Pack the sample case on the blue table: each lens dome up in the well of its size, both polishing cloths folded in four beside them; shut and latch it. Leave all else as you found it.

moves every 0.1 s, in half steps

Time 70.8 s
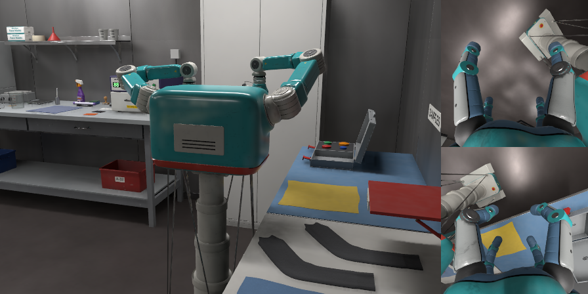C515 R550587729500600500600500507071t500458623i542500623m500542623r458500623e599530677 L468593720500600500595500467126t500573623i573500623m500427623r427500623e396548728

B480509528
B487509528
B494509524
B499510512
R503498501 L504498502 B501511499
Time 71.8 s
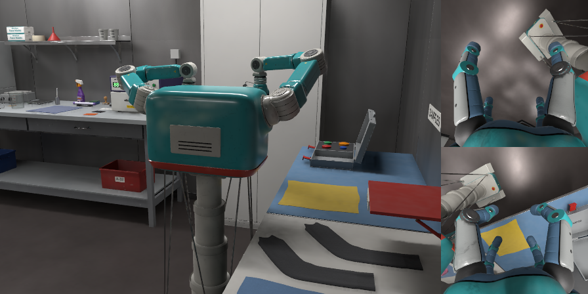C515 R551587723500600500600500505071t500458623i542500623m500542623r458500623e600530669 L468593716500600500594500465126t500573623i573500623m500427623r427500623e398548727

B507507447
L500498500 B508505441
R502498499 L502498499 B508504436
B509502430
B510499427
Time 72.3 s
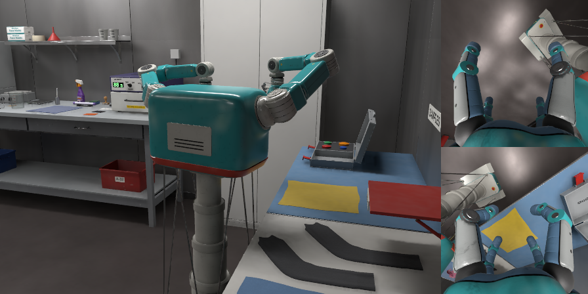C515 R569587715500600500599500485071t500458623i542500623m500542623r458500623e606530650 L487593724500600500585500448126t500573623i573500623m500427623r427500623e421548749

B511497424
R502498499500502500500 B512495423
L502498499 B512492423
B512490424
B513487428
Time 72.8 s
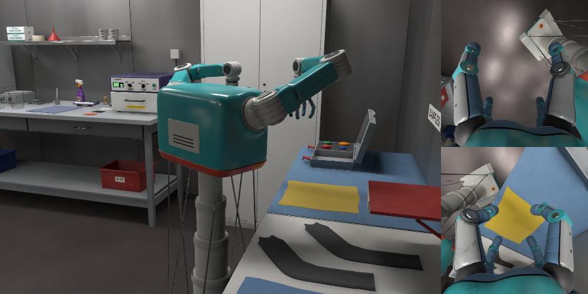C515 R596587691500600500588500452071t500458623i542500623m500542623r458500623e609530620 L521593728500600500563500422126t500573623i573500623m500427623r427500623e465548772

B513484434
B513481438
B514479438
B514476439
B513474440
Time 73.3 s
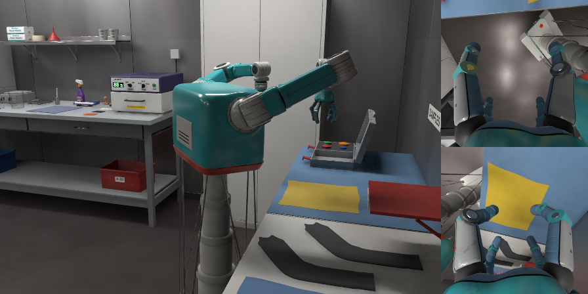C515 R612587666500600500570500429071t500458623i542500623m500542623r458500623e604530592 L551593722500600500538500408126t500573623i573500623m500427623r427500623e514548781

B513471442
B513469447
B512466450
B510464451
B509462456
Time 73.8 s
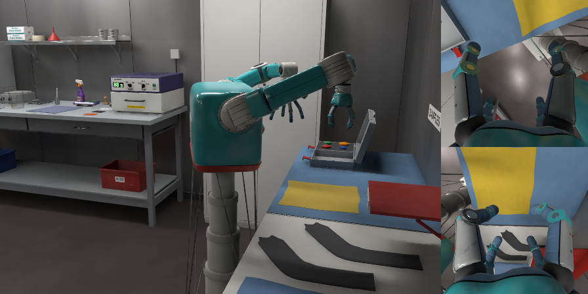C515 R622587636500600500545500411071t500458623i542500623m500542623r458500623e593530570 L582593708500600500507500400126t500573623i573500623m500427623r427500623e560548777

B509459462
B508457467
B506455471
B505453477
R498496501500498500500 B504451484
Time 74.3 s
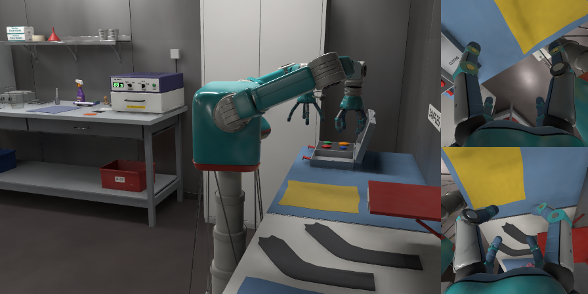C515 R624587615500600500526500403071t500458623i542500623m500542623r458500623e583530556 L599593694500600500487500401126t500573623i573500623m500427623r427500623e592548766

B502450490
R498498501 B501449496
L496496501 B500447503
B498446510
hold
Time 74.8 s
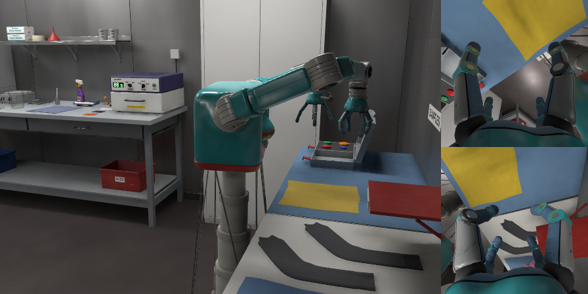C515 R626588608500600500520500402071t500458623i542500623m500542623r458500623e580530553 L606593688500600500480500402126t500573623i573500623m500427623r427500623e602548761

hold
hold
hold
hold
hold
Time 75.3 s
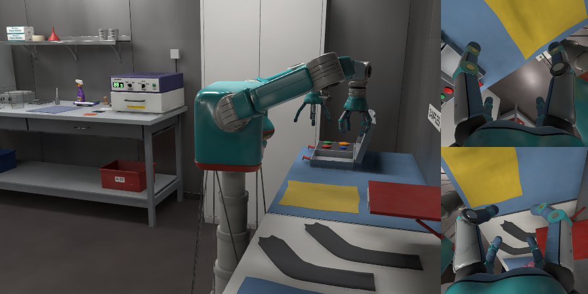C515 R626587610500600500522500402071t500458623i542500623m500542623r458500623e581530553 L605593690500600500482500402126t500573623i573500623m500427623r427500623e601548762

hold
hold
hold
hold
Li501500499r499500499 B500500500
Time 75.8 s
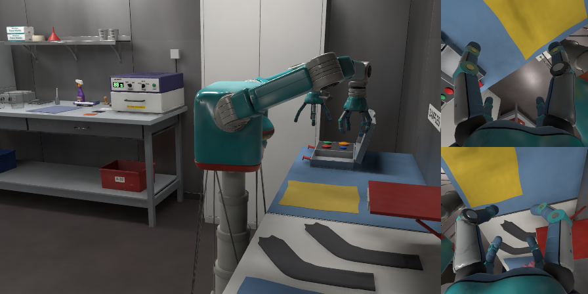C515 R626587610500600500522500402071t500458623i542500623m500542623r458500623e581530553 L605593690500600500482500402126t500573623i573500623m500427623r427500623e601548762

Li508500497r493500497
Li514500493r486500493
R496496493500502500500 L501498494500502500500i513500493r486500492
R488494493 L494494494i517500488r486500491
R496496501 L496496501r489500492
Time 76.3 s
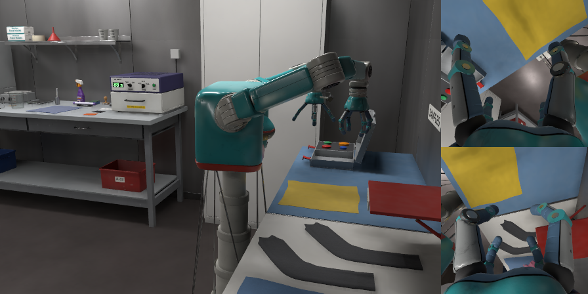C515 R626587609500600500521500402071t500458623i542500623m500542623r458500623e581530553 L605593689500600500481500402126t500573623i587500616m500427623r413500616e602548761

R503498505500498500500 L498498504500498500500i509500493r491500493
Lr494500495
hold
Rt500498500i503500500m500502500r497500501
R497496502t500491502i513500501m500509502r486500501 L497498502
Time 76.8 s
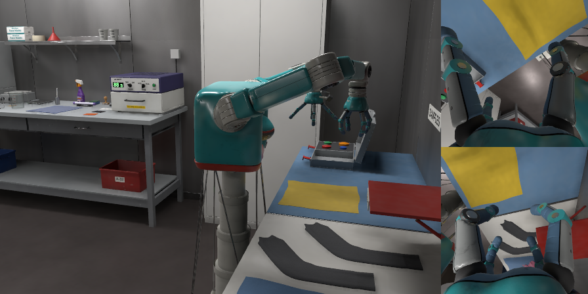C515 R626587609500600500521500402071t500458623i543500623m500542623r457500623e581530553 L605593689500600500482500402126t500573623i596500609m500427623r404500609e602548762

R499498503t500483502i537500496m500520502r469500499 L499498503
Rt500475501i541500493m500526500r453500487
Rt500478498i539500486m500523498r464500488
Ri523500487r477500489
Rt500493498i511500492r488500492
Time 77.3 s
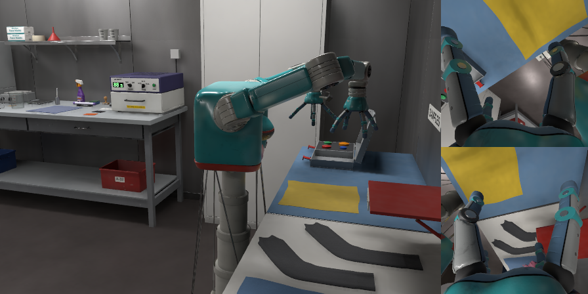C515 R626587610500600500521500402126t500430624i589500614m500571624r411500614e581530553 L605593690500600500482500402126t500573623i596500609m500427623r404500609e601548762

Rt500498499i507500494r493500494
Rt500499500
R486518504500488500500t500511501m500492500 L502510496500514500500t500492500m500509500
R466556510500466500500t500513500m500488500 L508534490500540500500t500488500m500512500
R453582512500450500500 L515552486500558500500t500488500m500511500
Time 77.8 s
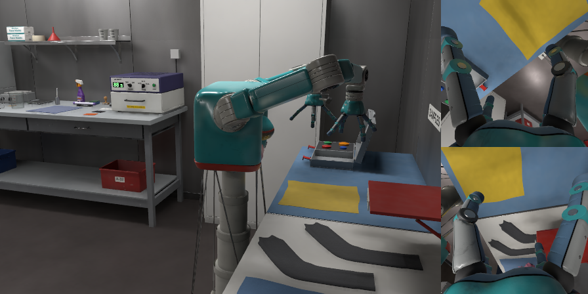C515 R622593611500600500533500406117t500435624i596500608m500566624r407500612e582533552 L606597689500600500468500405118t500566624i596500609m500435624r404500608e603551761

R448588512500446500500t500508499m500490499 L518556483500564500500t500491499m500510499
R448588515500446500500t500506500m500490500 L516556485500564500500t500493500m500511500
R448588515500446500500t500505500m500489500e512540497 L516556485500564500500t500495500m500511500
R448590515500446500500t500505500m500488500e514540503 L516556485500566500500t500495500m500512500
R448590515500446500500t500506500m500489500 L516556485500566500500t500494500m500512500
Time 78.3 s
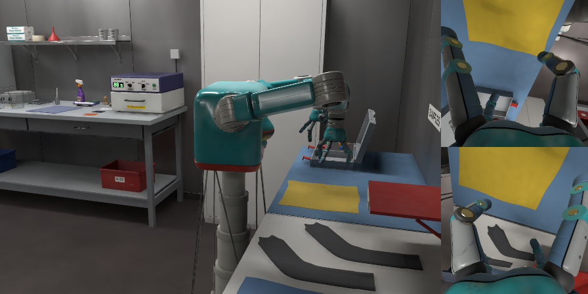C515 R609618615500600500575500434091t500446623i596500608m500551623r407500612e585544550 L611613684500600500420500440091t500555623i596500609m500450623r404500608e607562757

R448588515500446500500t500507500m500489500 L515556483500564500500t500493500m500512500
R447588514500448500500t500508500m500489500 L516556485502564499500t500492500m500511500
R459568510501460502500t500508500m500495500 L516556485500566500500t500492500m500505500
R480530506501480502500t500507500m500495500 L516554485500564500500t500492500m500504500e506528484
Rt500509500m500497500 L515554486499564498500t500491500e506520484
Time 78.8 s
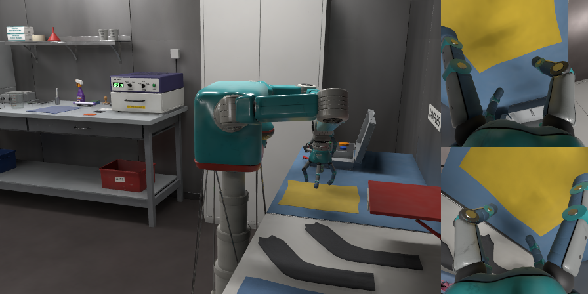C515 R598638617499600500595501467070t500456623i596500608m500539623r407500612e588555553 L615627680499600500400499491069t500545623i596500609m500462623r404500608e609572752

Rt500502500m500495499 L513552484499564498500t500499500m500505499e506522484
Rt500506499i498500502m500487497r498500498 L511538488500548500500t500494499i499500501m500512498r503500503e505522485
Rt500501500i500500501m500498500r496500497 L506518494500524500500t500499500i500500499m500502500r499500500
Rt500508499i498500502m500493499r497500498 L502504499500508500500t500492499i499500500m500507499r502500501
Rt500502500i501500500m500506501 Lt500498500i501500499m500494501r499500499
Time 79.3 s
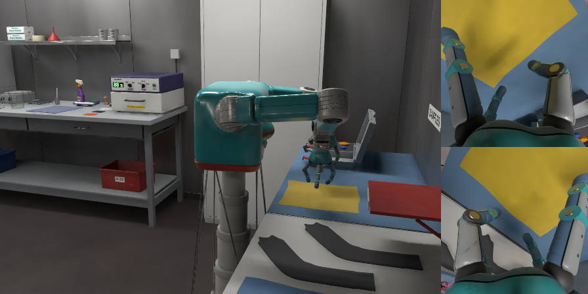C515 R598638618499600500595501468055t500463623i596500609m500531622r407500612e588555553 L618638677500600500405500532054t500537623i595500610m500469623r404500609e610576749

Rr497500497
Li502500498r498500498
Li503500497m500497500r497500497
R501518494501500497500 L492518498i503500497
R507554486 L485554495i503500497r498500498
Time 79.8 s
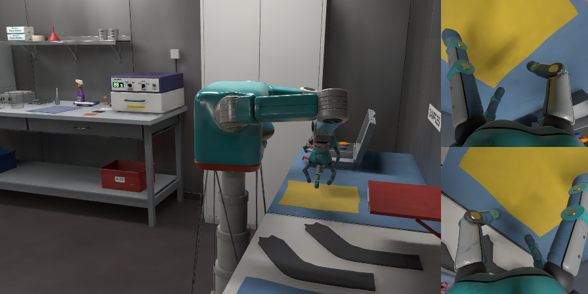C515 R599639617500600500595500468057t500465623i596500609m500536623r404500609e588556552 L618639677500600500405500532057t500535623i593500611m500464623r406500611e610577749

R509576485 L484578494
R509578489 L489580495499498498500
R504566495 L493566500
R499548498e502530506 L494546502r498500498
R497534499e502518506 L497532499
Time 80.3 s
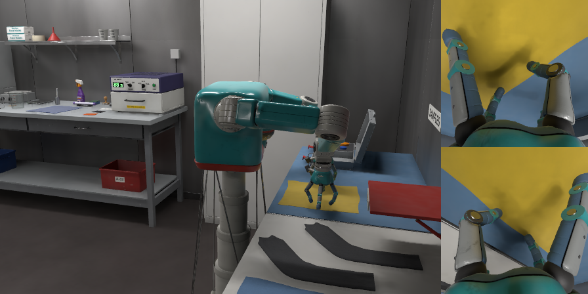C515 R600658615500600500595500468058t500465623i596500608m500536623r404500608e589569553 L616658676500600500405500531057t500535623i593500612m500464623r407500612e609588747

R499526498 L500526500
R498518501 L498520501r498500498
R498506501
Lr498500498
Rt500499501m500500501 Lt500501501r498500498
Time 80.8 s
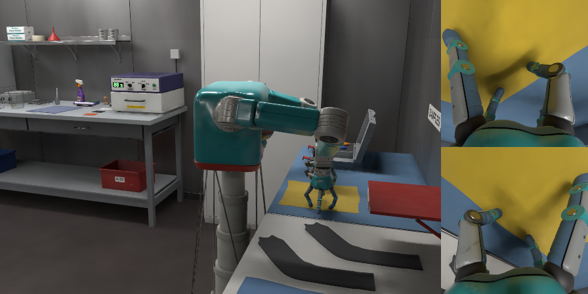C515 R600662614501600500595499468057t500465623i596500608m500536622r404500608e589571554 L616662676501600499405501531058t500535622i593500612m500464623r409500613e608590746

hold
Rt500504501m500496501 Lt500496501m500505501r494500495
R498506501 L500506500
Rt500505500 Lt500496500m500505500
Rt500503500m500495500 Lt500499500m500506500
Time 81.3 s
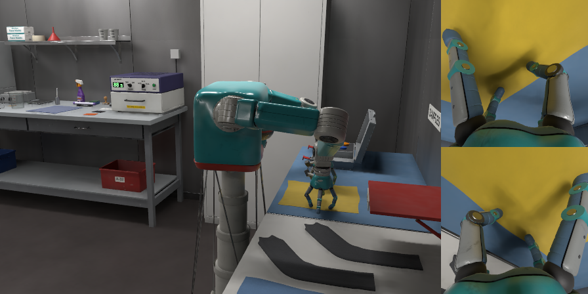C515 R600662614501600500595499468057t500466624i596500608m500536623r404500608e589571554 L616662676500600500405501531057t500534624i593500612m500464624r405500610e608590746

Rt500501500m500499500
Rt500507498i499500501m500491498r501500501 Lt500495499m500506499
Rt500513496i495500504m500483495r504500504 L497508499t500489497i501500499m500514496r502500502
Rt500517494m500478493r505500504 Lt500484495i498500501m500521493r505500504
Rt500515495i495500504r505500504 Lt500484495i496500503m500521493r507500506
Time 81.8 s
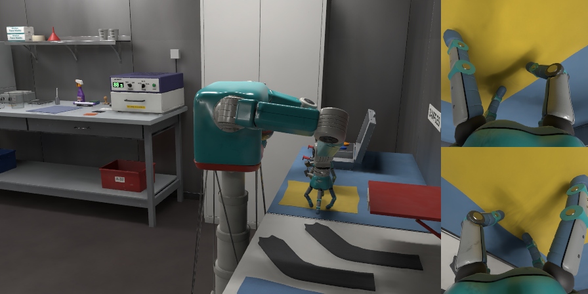C515 R600662615500600500595500468038t500472621i593500611m500524620r406500611e589571554 L615662676500600500405500532044t500532622i591500613m500474621r405500610e608590746

Rt500512496i495500504m500488496r505500504 Lt500485496i496500503m500514495
Rt500508499i495500504m500493499r505500504 Lt500488497i497500502m500508497r505500504
Rt500494505i506500496m500508507r495500495 Lt500507504i509500492m500492506r495500495
Rt500495505m500507507 Lm500493506
Rt500491504m500505505r493500494 L501498502502500499500m500494506
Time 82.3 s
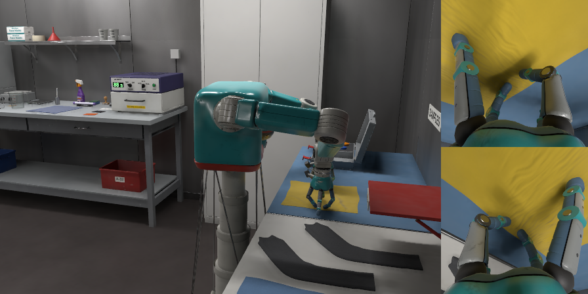C515 R600662614500600500595500468019t500483619i591500613m500516620r409500613e589571554 L616663676500600499405500531022t500519619i587500616m500484619r410500614e608590746

Rm500501503 Lm500499503
Rm500500503 L497502502m500500502
R498498501m500500502 L498498501500500500500m500501502
Rm500499502 Lt500507502m500502501
Rm500498501 Lm500503501
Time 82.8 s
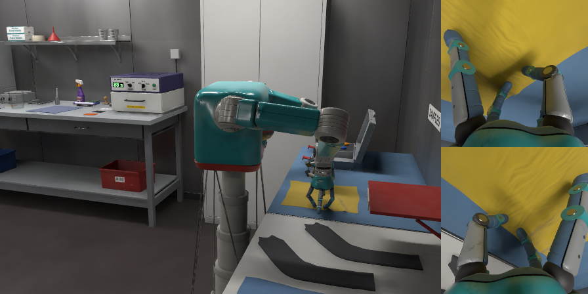C515 R601662614501600500595499468022t500478622i596500609m500514622r404500608e589571554 L616662676501600500405501532027t500525622i592500612m500485622r408500612e608590746

Rm500497501 Lm500504501
Rm500497501
Rt500498501m500496501 Lm500505500
R491506504t500502500m500496498 L491506504t500497500m500505498
R489508505t500508497i496500503m500488493r503500503 L489510505501500504500t500491497i502500498m500512493r498500498
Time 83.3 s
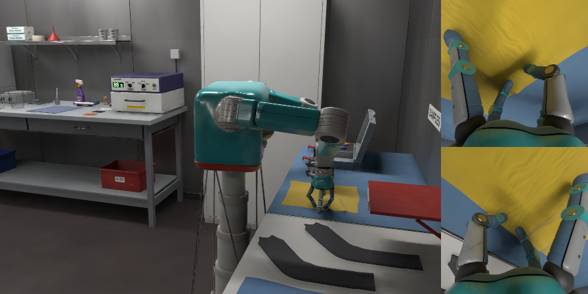C515 R601662614501600500595499468022t500476623i596500609m500511623r404500608e589571554 L617662676501600500405501532028t500529623i592500612m500487624r408500612e608589746

R486508504501498504500t500514494i495500504m500482488r505500504 Lt500486495i499500501m500519488r501500501
R492506503i495500504r505500504 L492510505t500487495i497500503m500520488r503500503
Rt500507497i495500504m500491494r505500504 Li496500503m500511493r504500503
Rt500504499i495500504m500494497r505500504 Li496500503m500504498r504500503
Ri494500504r505500504 Lt500495499i496500503m500501501r504500503
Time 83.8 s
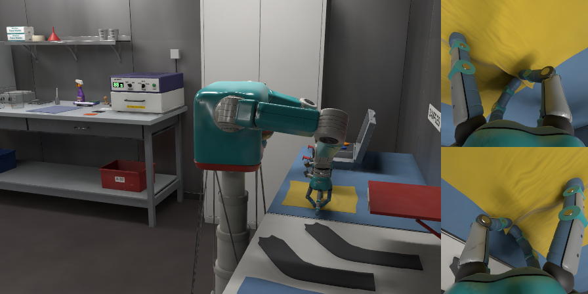C515 R599663615499600500595501469000t500486619i590500614m500499616r410500613e589572554 L615663676499600500405499532000t500518619i588500615m500505613r412500615e608590746

Rt500505499i494500504r506500504 Lt500495499r504500502
Rt500506498i494500504m500493497r506500504 Lt500494499m500502500r502500502
Rt500508498i494500503m500492497r506500504 L504502499t500492498m500504499
R502498499i494500503m500492496r506500503 L504498499t500490498m500505499r504500502
R502494499t500509497i494500503m500491495r505500503 L504494499t500490497m500506498r503500502
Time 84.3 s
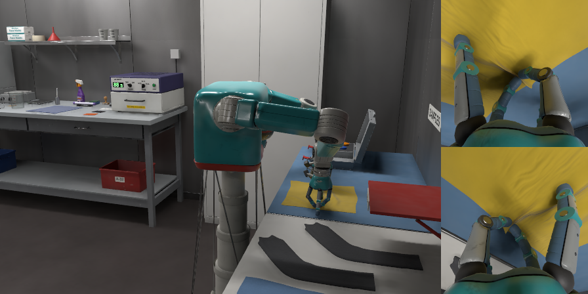C515 R599662615499600500595501469000t500485621i581500619m500498617r418500619e589571554 L614662676499600500405499532000t500517620i585500617m500506615r416500618e608590746

R502492499t500510496i495500503m500490494 L504492499t500489496m500507497r503500502
R500488500i496500502r504500502 L503488501t500488495m500509496r503500502
R498476501t500510495m500489493r502500501 L500478500r501500501
R498468501 L498468501t500488494m500511495
R498466501r501500500 L497466499t500487494m500512495r499500499
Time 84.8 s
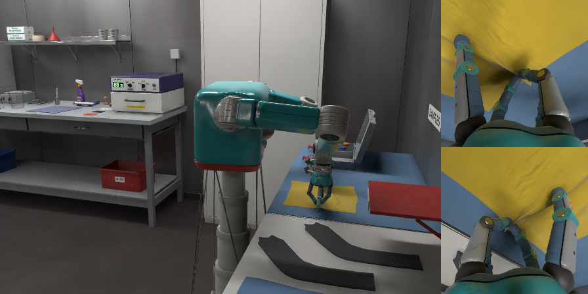C515 R600658615500600500595500469000t500486622i576500622m500498619r422500621e589568553 L615658676499600500405499532000t500517623i585500617m500506618r419500620e609588747

R500470500m500488492 L498470501t500486493m500513494r497500498
R499482498 L498480501
R497492499r501500500
R498496501 Lm500512493
Rt500511494 Lm500512492
